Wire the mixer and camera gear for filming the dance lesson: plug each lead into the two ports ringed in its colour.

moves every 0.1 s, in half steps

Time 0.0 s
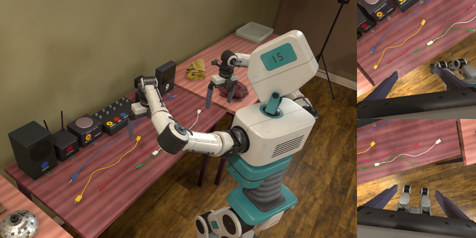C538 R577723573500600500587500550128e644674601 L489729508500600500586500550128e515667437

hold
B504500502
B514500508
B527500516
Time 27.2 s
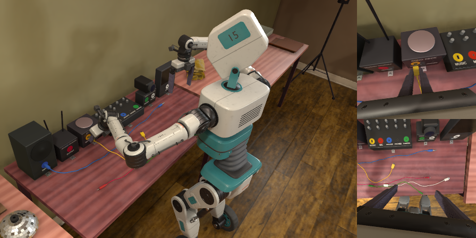C538 R527723604500600500573500569128e586674647 L417780548457585531557500582019e482715462

L491498508
L488498508
L487498509
L485496507503500503500
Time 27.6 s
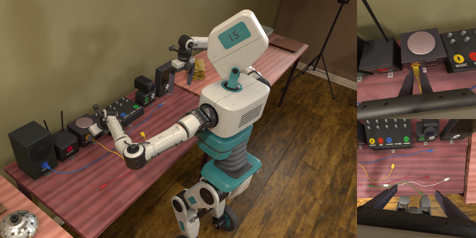C538 R527723604500600500572500569128e586674647 L416780549457585530558500582019e482719464

L484494509504500505500
L484492509505500506500
L481490511
L478488514505498509500
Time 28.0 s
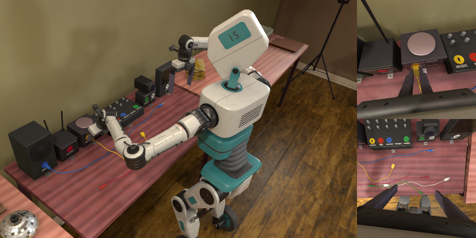C538 R527723604500600500572500569128e586674647 L415780550458585531558500581019e481720464

L475486517506498510500
hold
hold
L481490511507498508500
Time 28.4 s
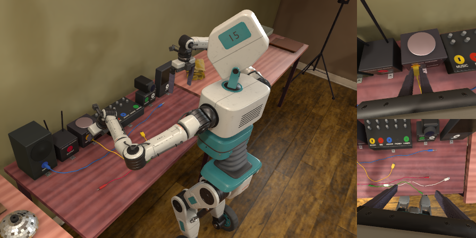C538 R527723604500600500572500569128e586674647 L415780550457585530558501581019e481720465

L488494508504500505500
L495496504501500502500
L500500500500498500500
hold
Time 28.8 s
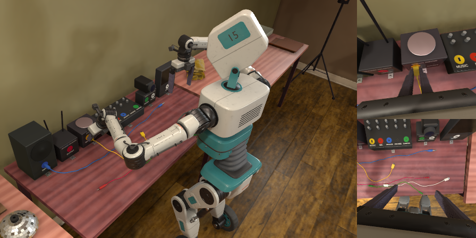C538 R527723604500600500573500569128e586674648 L415780550457586529558501582019e481719465

L501502502500500500500
hold
hold
L498502501500500500516
hold
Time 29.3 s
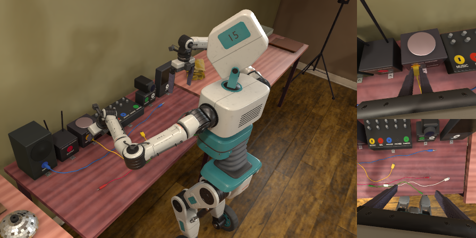C538 R527723604500600500573500569128e586674647 L415780550457586529558501582019e481720465

L498502501
L498500501
hold
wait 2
L500498500
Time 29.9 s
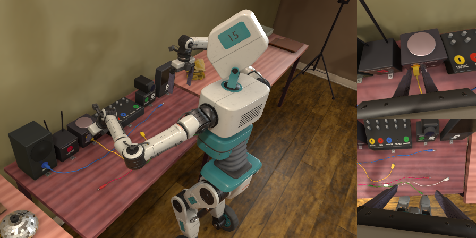C538 R527723604500600500573500569128e586674647 L415780550457586529558501582035e481720465

L505490496
L507476496
L511454509
L515436524502502499500
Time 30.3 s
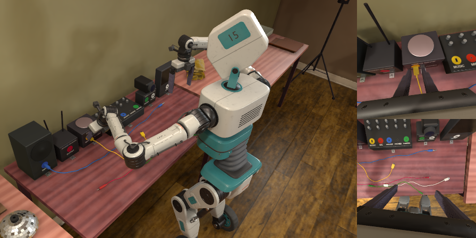C538 R527723604500600500573500569128e586674647 L417774550457586529558501582035e481718464

L529436543503506500500
L548448559504510502500
L563466564505514503500
L573480563507516505500
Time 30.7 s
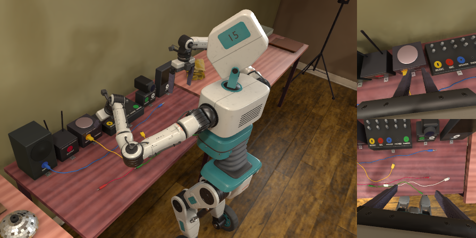C538 R527723604500600500573500569128e586674647 L426763562458584535563499577035e479721469

L581492560507516505500
L584500557507516505500
L586508553507516505500
L586514547507516505500
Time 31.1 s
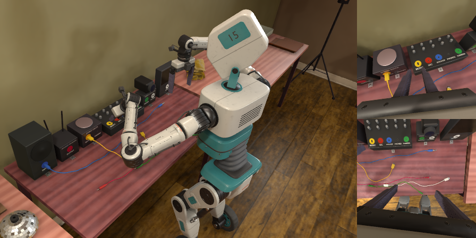C538 R527723604500600500573500569128e586674647 L445762574460580544572499569035e479726472

L588520543507516505500
L589528539507516505500
L588536532507516505500
L588544522508516506500
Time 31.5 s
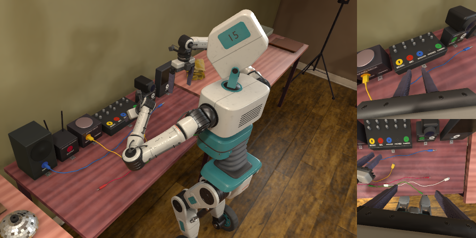C538 R527723604500600500573500569128e586674647 L464768583462576552580499560035e480733475

L580552510508516506500
L569554501507514508500
L549544495505512506500
L529532494504508502500
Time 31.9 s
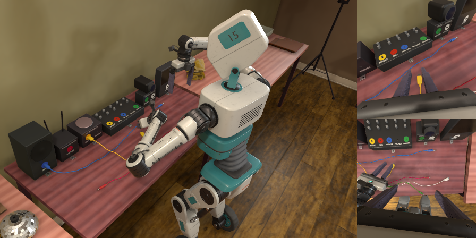C538 R527723604500600500573500569128e586674647 L479779583464571560586500551035e485738470

L510518494501504502500
hold
hold
hold
hold
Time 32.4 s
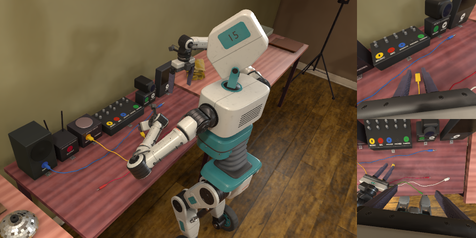C538 R527723604500600500573500569128e586674647 L481781583465571561587500550035e486738468

L500516500
L500534500500502500500
L502544499500504500500
L502544499500504500500
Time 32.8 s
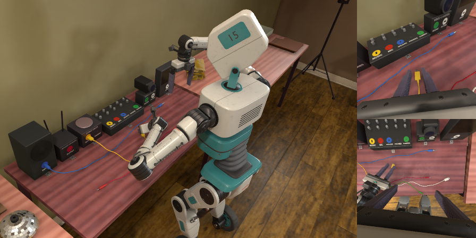C538 R527723604500600500573500569128e586674647 L481787583465571562587500549035e488739468

L502534499
L500522500
hold
L500502500
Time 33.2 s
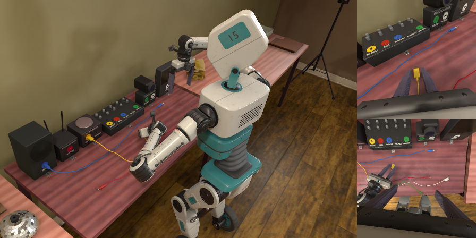C538 R527723604500600500573500569128e586674647 L481792582466571562588500548035e489741467

hold
hold
L500500500500500500465
hold
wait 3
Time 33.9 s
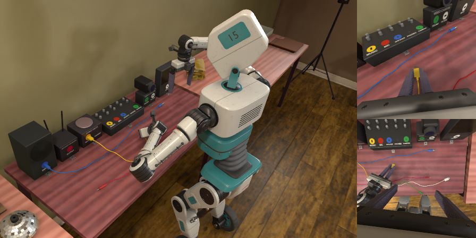C538 R527723604500600500573500569128e586674647 L481792582466571562588500548019e489741467

hold
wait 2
L498484501498500501500
L495468504494502502500
L488460508485506505500
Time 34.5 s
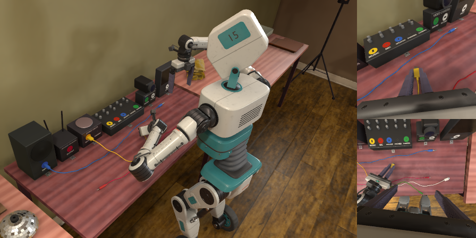C538 R527723604500600500573500569128e586674647 L480789583466572561588502547019e488740468

L478458511475508508500
L472460514469510511500
L471462515468512512500
L469466513465512512500
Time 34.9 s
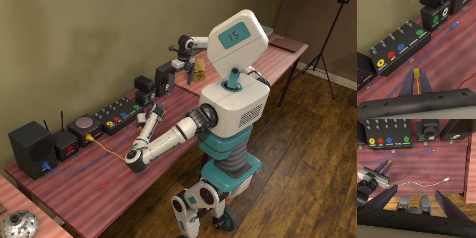C538 R527723604500600500573500569128e586674647 L475780586464580548591518538019e481742482

L466468513464512510500
L464470513465514509500
L462470511467514508500
L463470509467514508500
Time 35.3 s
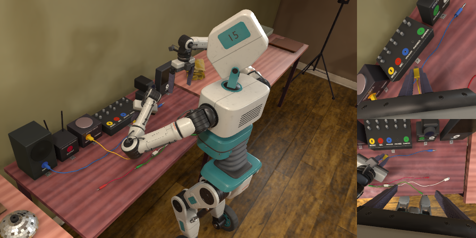C538 R527723604500600500573500569128e586674647 L467773588462588529592532522019e475740501

L463472509466514506500e475460569
L461474510466514506500e473442560
L458474510466514506500e476432555
L457474508466514503500e481430551
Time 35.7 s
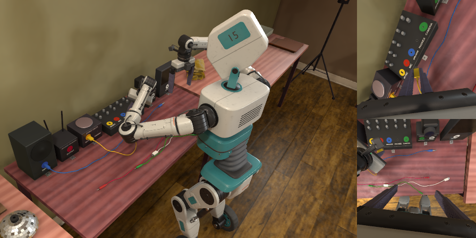C538 R527723604500600500573500569128e586674647 L458767590460591509592540502019e470728515

L456476507467514502500e487432549
L457478505467516502500e492436546
L457480505466516500500e498436549
L456482504466514500500e503438553
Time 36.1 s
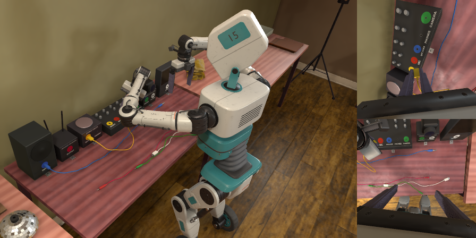C538 R527723604500600500573500569128e586674647 L449763592460591489591538481019e468714526

L453484504466514500500e509442553
Re501500502 L453488501466516498500e513446552
Re501500502 L453492498466514498500e519454555
L454500495468514496500e522474555
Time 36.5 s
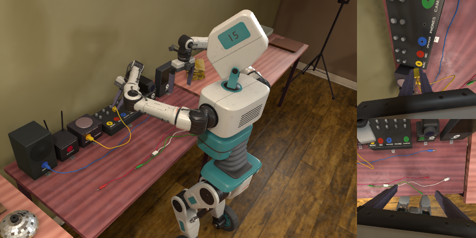C538 R527723604500600500573500569128e586674647 L438760592459586469588528462019e471702538

L458510491466514495500
L473524484465514493500
L490536479465514493500
L504540480468512493500
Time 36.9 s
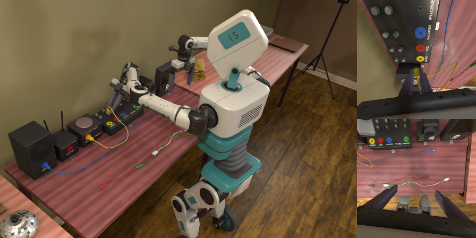C538 R527723604500600500573500569128e586674647 L432765589460578452584511448019e477704549

L513540484471510494500
L511532491480506496500
L507522496492504499500
L503510497
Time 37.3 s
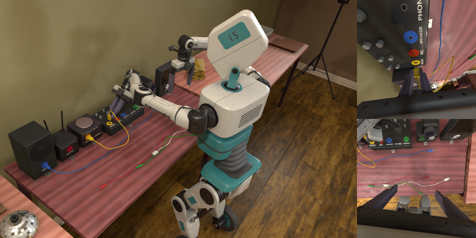C538 R527723604500600500573500569128e586674647 L434772586459571442582501442019e480709554

hold
hold
hold
hold
L500500500499500498500
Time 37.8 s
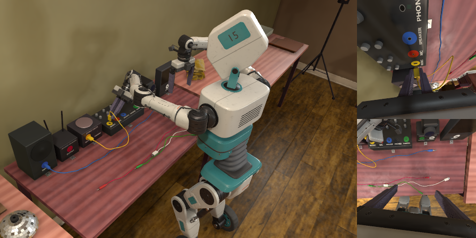C538 R527723604500600500573500569128e586674647 L434772586459571443582501442019e480709553

hold
hold
hold
hold
L500502500
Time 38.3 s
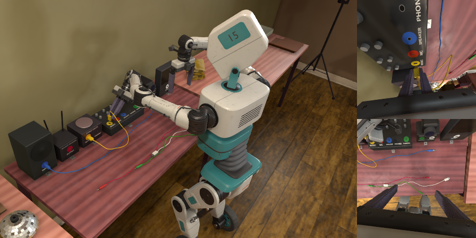C538 R527723604500600500573500569128e586674647 L434772586459571442582500442019e480710554

L500508500
L500512500
L500512500
L500510500
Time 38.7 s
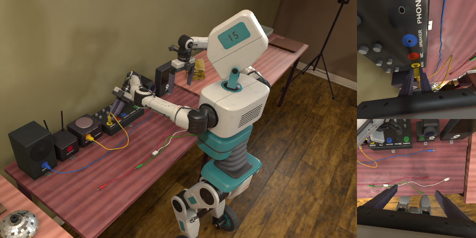C538 R527723604500600500573500569128e586674647 L434774586459571442582500442019e481711554

L500510500
L500510500
L500512500
L501512502
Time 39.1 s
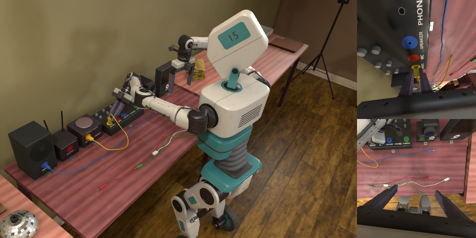C538 R527723604500600500573500569128e586674647 L434776586459570442582500442019e481712555

L501514502502500499500
L503518500505500496500
L503520500503500495500
L504524502
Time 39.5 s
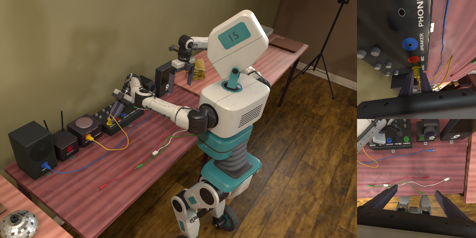C538 R527723604500600500573500569128e586674647 L434778586459571442582500442019e481713555

L504524502503500495500
L504526502505502493500
hold
hold
L503520500503500495500
